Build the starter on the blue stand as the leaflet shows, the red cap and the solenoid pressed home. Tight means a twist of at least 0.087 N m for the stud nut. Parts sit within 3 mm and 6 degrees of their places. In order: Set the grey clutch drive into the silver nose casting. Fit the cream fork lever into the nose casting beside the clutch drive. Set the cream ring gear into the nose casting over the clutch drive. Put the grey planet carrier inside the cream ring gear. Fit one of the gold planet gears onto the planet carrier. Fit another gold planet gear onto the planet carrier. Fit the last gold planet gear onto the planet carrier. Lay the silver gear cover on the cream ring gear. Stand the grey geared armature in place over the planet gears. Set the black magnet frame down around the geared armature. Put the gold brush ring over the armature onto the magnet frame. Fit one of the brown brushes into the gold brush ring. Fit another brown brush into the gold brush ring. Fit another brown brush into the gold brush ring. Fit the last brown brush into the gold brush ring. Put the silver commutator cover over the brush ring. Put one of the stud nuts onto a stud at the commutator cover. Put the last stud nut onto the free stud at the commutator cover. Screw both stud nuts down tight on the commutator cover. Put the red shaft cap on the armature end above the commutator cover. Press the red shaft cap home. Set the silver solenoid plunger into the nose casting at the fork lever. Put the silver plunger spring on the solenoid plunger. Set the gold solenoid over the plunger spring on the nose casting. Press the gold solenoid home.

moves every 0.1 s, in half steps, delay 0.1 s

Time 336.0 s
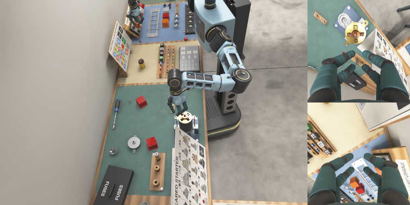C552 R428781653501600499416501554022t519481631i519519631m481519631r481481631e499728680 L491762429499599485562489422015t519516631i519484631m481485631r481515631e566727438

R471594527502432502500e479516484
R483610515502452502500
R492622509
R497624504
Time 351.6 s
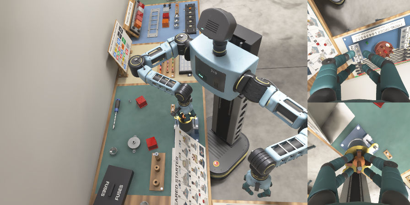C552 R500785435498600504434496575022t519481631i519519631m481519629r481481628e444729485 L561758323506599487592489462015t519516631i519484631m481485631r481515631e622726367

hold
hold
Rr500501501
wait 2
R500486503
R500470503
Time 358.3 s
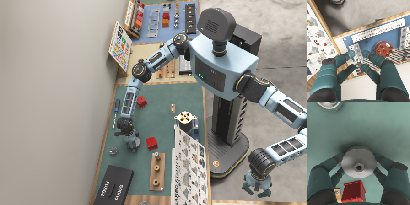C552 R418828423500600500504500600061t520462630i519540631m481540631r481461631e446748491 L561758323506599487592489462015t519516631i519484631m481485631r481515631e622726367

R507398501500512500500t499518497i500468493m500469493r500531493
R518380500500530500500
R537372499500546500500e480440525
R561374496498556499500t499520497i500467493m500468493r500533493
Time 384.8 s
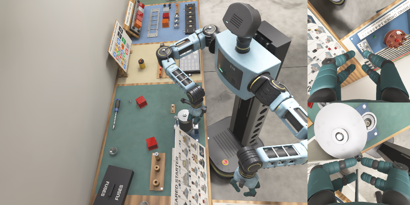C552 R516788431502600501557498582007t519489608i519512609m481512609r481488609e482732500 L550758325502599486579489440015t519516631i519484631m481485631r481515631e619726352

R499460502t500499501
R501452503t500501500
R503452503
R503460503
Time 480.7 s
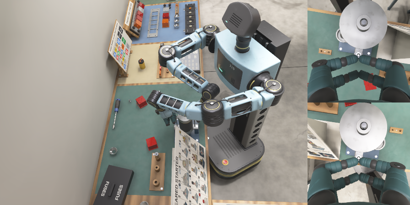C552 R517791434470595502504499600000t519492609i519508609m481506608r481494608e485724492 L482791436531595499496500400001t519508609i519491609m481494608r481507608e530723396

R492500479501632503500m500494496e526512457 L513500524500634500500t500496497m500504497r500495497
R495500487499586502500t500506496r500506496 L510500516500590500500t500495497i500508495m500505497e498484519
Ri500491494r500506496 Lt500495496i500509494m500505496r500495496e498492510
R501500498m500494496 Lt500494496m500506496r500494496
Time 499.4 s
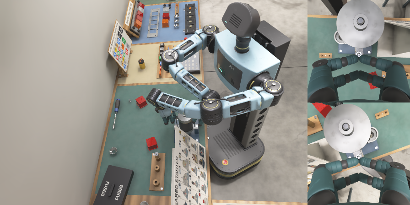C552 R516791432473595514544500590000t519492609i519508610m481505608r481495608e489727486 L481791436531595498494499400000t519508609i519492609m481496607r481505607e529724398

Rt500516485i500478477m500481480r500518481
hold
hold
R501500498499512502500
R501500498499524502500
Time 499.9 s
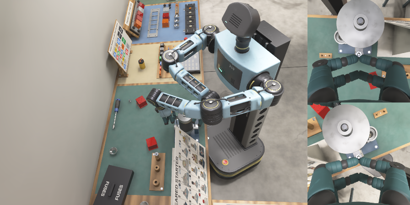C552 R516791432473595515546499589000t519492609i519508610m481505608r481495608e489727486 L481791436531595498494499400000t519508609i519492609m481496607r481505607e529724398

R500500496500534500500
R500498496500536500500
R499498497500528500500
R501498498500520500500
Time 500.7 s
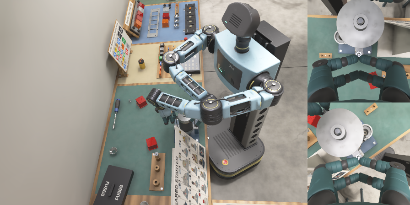C552 R516791431477595521565499576000t519492609i519508610m481505608r481495608e490728484 L481791436531595498494499400000t519508609i519492609m481496607r481505607e529724398

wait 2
Rt500509493i500487490m500489491r500511491
Rt500500499i500500499m500501500r500501500
Rt500498500i500502500m500502500r500498500
Rt500496500i500504500m500504500r500496500
R502500501499500502500t500496500m500502499r500497499
Rt500498500i500502500m500503500r500496500
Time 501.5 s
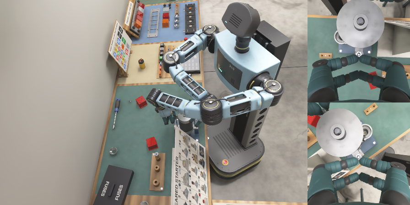C552 R516791431477595521565499576003t519491609i519510610m481508609r481493609e490728484 L481791436531595498494499400000t519508609i519492609m481496607r481505607e529724398

Rm500503500
hold
R504498506500476500500
R508498512500430500500
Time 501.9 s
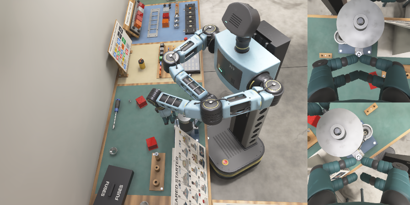C552 R516791431477595520565500576007t519488609i519512610m481511609r481489608e490728484 L481791436531595498494499400000t519508609i519492609m481496607r481505607e529724398

R511498520500388500500
R510498527500362500500
R508498526500376500500
R505500518500418500500
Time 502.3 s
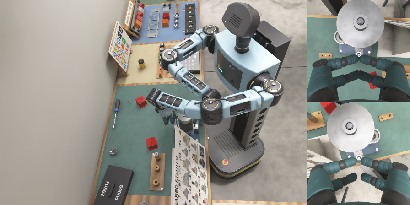C552 R516791433470595507524500597007t519488609i519512610m481511609r481489609e487726488 L481791436531595498494499400000t519508609i519492609m481496607r481505607e529724398

hold
R503500503500486500500
hold
R502498501
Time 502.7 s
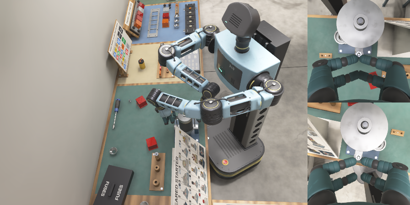C552 R517791435470595496488500599007t519488609i519512610m481511609r481489609e485724493 L481791436531595498494499400000t519508609i519492609m481496607r481505607e529724398

hold
R502498501500496500500t500505500i500494500m500495501r500505501
R500500504500470500500
R499500511499444502500t500505499m500495500r500505500
R499498511499444502500t500501500i500499499m500499500r500500499
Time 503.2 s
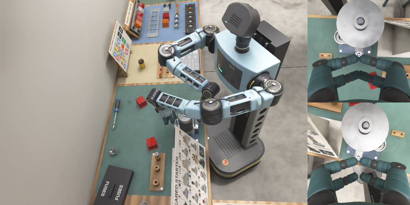C552 R517791435470595495484500599001t519492609i519509610m481509609r481492609e484723493 L481791436531595498494499400000t519508609i519492609m481496607r481505607e529724398

Rt500506495i500490491m500492493r500508493
R499498502500486500500t500511490i500483483m500485485r500515485
R502498501500500500500t500515485i500478476m500481479r500520479
R503498499500506500500m500482481r500518481
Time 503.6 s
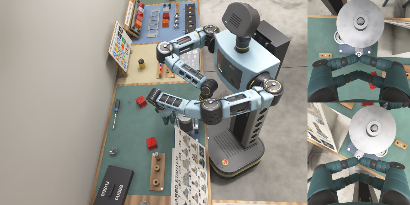C552 R516791436471595488461500592000t519492610i519508610m481505607r481495607e483722497 L481791436531595498494499400000t519508609i519492609m481496607r481505607e529724398

R503498499500508500500r500518482
R503498499500508500500
R503498499500508500500
R503498499500510500500
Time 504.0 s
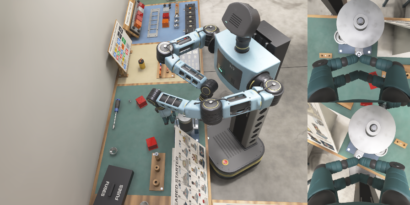C552 R517791436471595489464500593000t519492610i519508610m481505607r481496606e483722497 L481791436531595498494499400000t519508609i519492609m481496607r481505607e529724398

R503498499500510500500
R503498499500512500500
R503498499500512500500
R501498498500512500500
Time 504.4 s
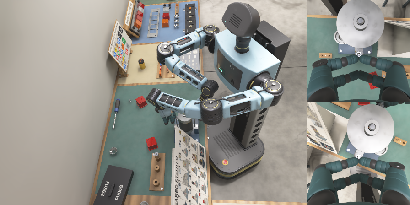C552 R517791435471595490469500595000t519492610i519508610m481505607r481496606e483723496 L481791436531595498494499400000t519508609i519492609m481496607r481505607e529724398

R501498498499512502500
R501498498499512502500
R501498498499512502500
R503498499500512500500
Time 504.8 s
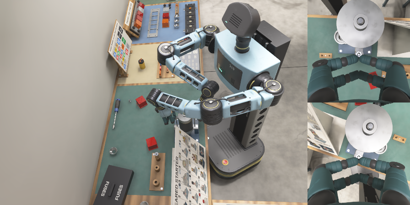C552 R517791435470595492475500597000t519492610i519508610m481505607r481496606e484723495 L481791436531595498494499400000t519508609i519492609m481496607r481505607e529724398

R503498499500512500500
R503498499500512500500
R501498498500512500500
R501498498500512500500
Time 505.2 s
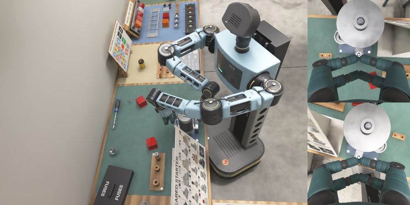C552 R517791435469595494481500598000t519492610i519508610m481505607r481496606e484723494 L481791436531595498494499400000t519508609i519492609m481496607r481505607e529724398

R501498498500514500500
R501498498498514499500
R501498498498514499500
R501498498498514499500
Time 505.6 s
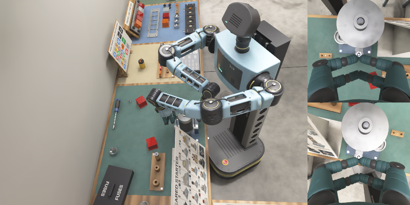C552 R517791434469595497488499599000t519492610i519508610m481505607r481496606e485724492 L481791436531595498494499400000t519508609i519492609m481496607r481505607e529724398

R501498498499512502500
R501498498499510502500 Li500521480
hold
hold
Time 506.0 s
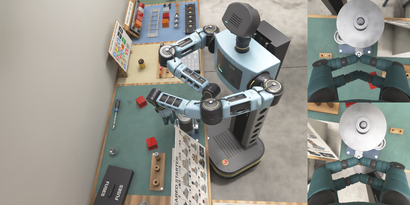C552 R517791434469595498494500600000t519492609i519508610m481505607r481496606e485724492 L481791436531595498494499400000t519508609i519492609m481496607r481505607e529724398

hold
Rt500512489i500481483m500486487r500514488 Lt500487488i500517485m500515486r500486487
Rt500504497i500493495m500495496r500505496 Lt500495496i500507496m500505496r500495496
Rt500499500i500501500m500501500r500499500 Lt500501500i500499500m500499500r500501500
Rt500496500i500504500m500503500r500497500 Lt500504500i500496500m500497500r500503500
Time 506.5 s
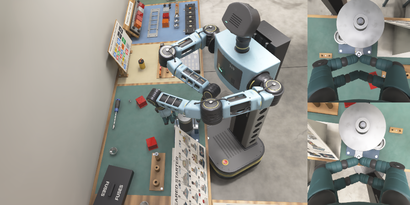C552 R517791434469595499495500600000t519492610i519509610m481506607r481495607e485724491 L481791436531595498494499400001t519509609i519492609m481495608r481506608e529724398

Rt500494500i500506500m500505500r500495500 Lt500506500i500494500m500495500r500505500
Ri500505499m500505500r500494500 Lt500505500m500494500r500505500
R504500502m500505501r500495501 Lt500502500i500497500r500505501
Ri500501499r500496501 Lm500496501
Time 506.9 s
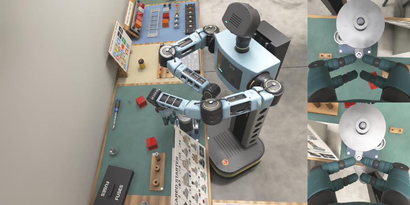C552 R517791434469595498496500600011t519486610i519514610m481511608r481489607e485724491 L482791436531595498494499400012t519514609i519486609m481489608r481511608e529724398

Rm500502501r500498501
Rr500498501
R502498501 L504496502
R502494501r500499501 L504492502
R502486501 L504486502
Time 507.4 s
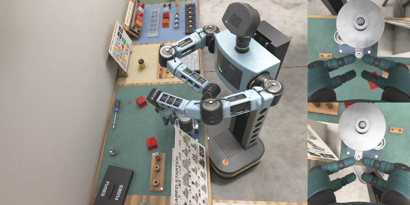C552 R517791434469595498496500600011t519486610i519514609m481513609r481487608e485724491 L482791436531595498494499400011t519514609i519486609m481487609r481513609e529724398

R502476501 L502476501
R502464501 L502464501
R502454501 L503452499
R502446501 L503444499
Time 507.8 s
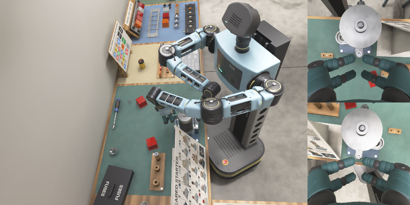C552 R517787434469595498495500600011t519486610i519514609m481513609r481486609e485723492 L482787436531595498494499400011t519514609i519486609m481487609r481513609e529722398

R502446501 L502444501
R502450501 L502450501
R502466501 L504466502
hold
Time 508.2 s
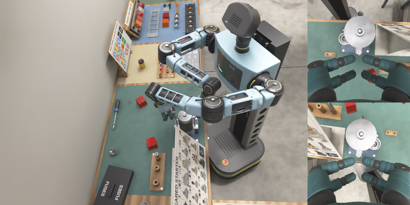C552 R517779434469595498496500600011t519486610i519514609m481513609r481486609e485719493 L482779436530595498494499400011t519514609i519486609m481487609r481513609e530718397

hold
hold
hold
L502482501
L502468501
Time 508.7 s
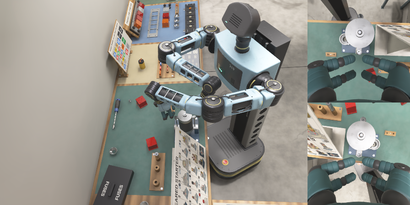C552 R517777434469595498496500600011t519486610i519514609m481513609r481486609e485718493 L482777436531595498494499400011t519514609i519486609m481487609r481513609e530717397

L502458501
L502460501
L502470501
hold
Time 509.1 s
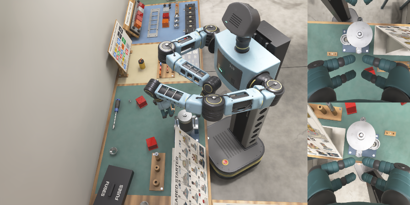C552 R517777434469595498496500600011t519486610i519514609m481513609r481486609e485718493 L482772436531595498494499400011t519514609i519486609m481487609r481513609e530715397

hold
hold
hold
B500499499
B498494493
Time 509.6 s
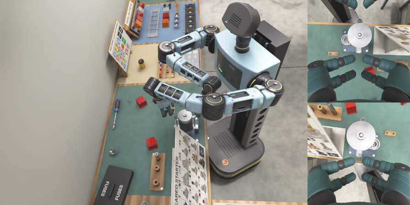C552 R517777434469595498496500600011t519486610i519514609m481513609r481486609e485718493 L482770436531595498494499400011t519514609i519486609m481487609r481513609e530714398

B495483480
L502498505500500500500 B491471465
L501498513 B487459450
B483450439
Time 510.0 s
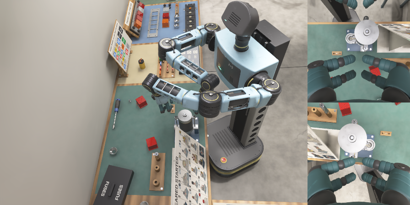C552 R514778442469595501501499600011t519486610i519514609m481513609r481486609e485718504 L479770446530595497489500401011t519514609i519486609m481487609r481513609e525714407

B480442431
B479439427
B478438424
B478439425
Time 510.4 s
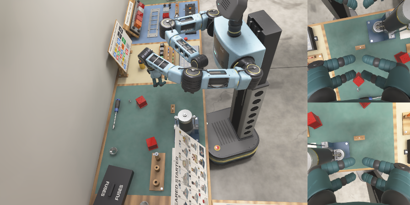C552 R507777482469595506519500598011t519486610i519514609m481513609r481486609e490718546 L473770493529595491471500404011t519514609i519486609m481487609r481513609e511714443

B480443430
B483449439
B486458449
B490469462
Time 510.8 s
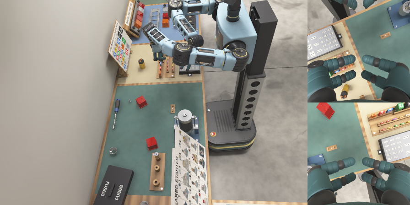C552 R508777524471595511539501592011t519486610i519514609m481513609r481486609e505718589 L477770541527595484452499412011t519514609i519486609m481487609r481513609e505714484

B494481477
hold
hold
hold
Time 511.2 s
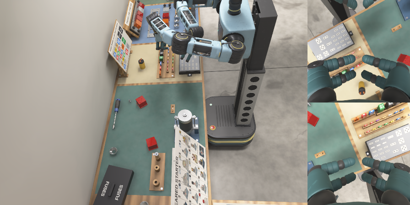C552 R511777538472595514545501589011t519486610i519514609m481513609r481486609e512718604 L481770558526595483445499416011t519514609i519486609m481487609r481513609e504714499

hold
hold
hold
hold
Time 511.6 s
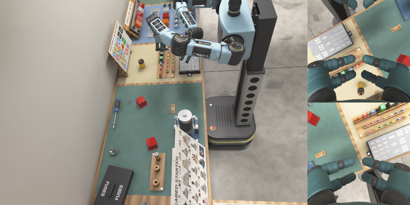C552 R511777537472595514545500589011t519486610i519514609m481513609r481486609e512718604 L481770556526595483446500416011t519514609i519486609m481487609r481513609e504714499

hold
hold
Rt500497504i500503504m500504505r500497504
Rt500485515i500515516m500516516r500484516
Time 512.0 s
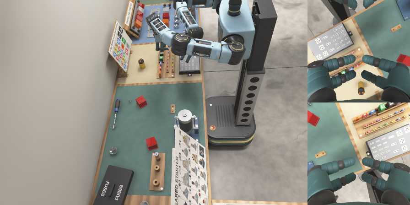C552 R511777537472595514545500589011t519486610i519514609m481513609r481486609e512718604 L481770557526595483446500416011t519514609i519486609m481487609r481513609e504714499

Rt500467522i500535523m500536523r500465523
Rt500455517i500542519m500543519r500458519
Ri500537509m500537509r500464509
Rt500478499i500525500m500525500r500475500
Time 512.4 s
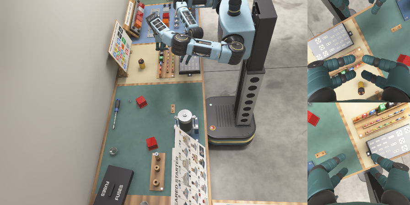C552 R511777538472595514545500589069t519456631i519541631m481541631r481459631e512718604 L481770557526595483446500416011t519514609i519486609m481487609r481513609e504714499

hold
Rt500496499m500506499
Rt500501500i500499499m500499499r500501499
R502504518500510498500t500513500i500488500m500488500r500512500 L504496482502510502500
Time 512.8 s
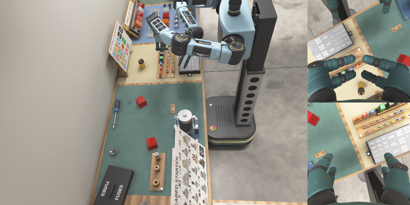C552 R511777538472595514545500589112t519434631i519565631m481565631r481435631e512718604 L481770557526595483446500416011t519514609i519486609m481487609r481513609e504714499

R502510542498524496500 L506494457502524504500
R501520576496544494500t500512500i500488500m500488500r500512500 L509488423504544506500
R499526604493560493500t500512500i500489500m500489500r500511500 L511484395507562507500
R493532627493574491500t500512500i500489500m500489500r500511500 L511482373511574509500
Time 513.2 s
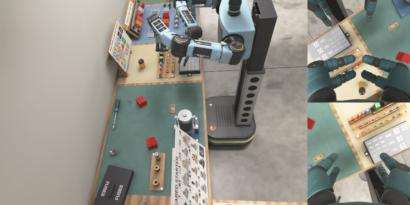C552 R511779543475596515554501584090t519447631i519554631m481554631r481446631e512719609 L481770552522596482437500422011t519514609i519486609m481487609r481513609e503712493

R484536638491580491500t500512500i500489500m500489500r500512500 L514480360511582509500
R472538641489584491500t500512500i500489500m500489500r500511500 L514480356513584507500
R460538642489586493500t500512500i500489500m500489500r500511500 L516480354512586505500
R458538642487586493500t500506500i500489500m500489500r500512500 L513480352512586503500
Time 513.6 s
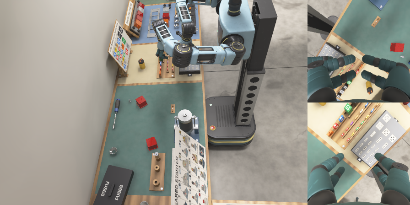C552 R508784563487597518583501555064t519461631i519542631m481542631r481459631e517723629 L483767531509598481411500454011t519514609i519486609m481487609r481513609e505709470

R460538646488586495500t500505500i500494500m500490500r500505500 L513480352512586503500
R468538647488586497500t500503500i500495500m500495500r500505500 L513480350512586501500
R477538649488586499500i500497499m500497499r500503499 L513480350512586499500
R489538650488584501500t500512497i500481496m500483496r500519496 L513480350512586497500
